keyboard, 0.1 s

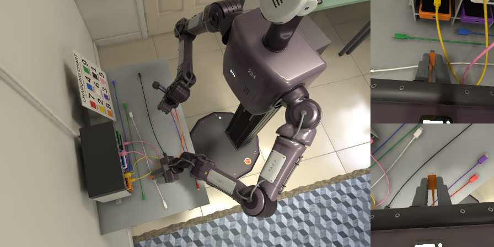R -73 1094 518, -40 90 15, 35 0 94, 14. L -99 1211 213, -74 64 -20, -27 0 96, 10. Base. Camera 1255, 3 93 37, 100 -4 0

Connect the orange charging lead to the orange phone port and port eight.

R> d1 r2 s3 q1 x14 L> a15 s4 x10
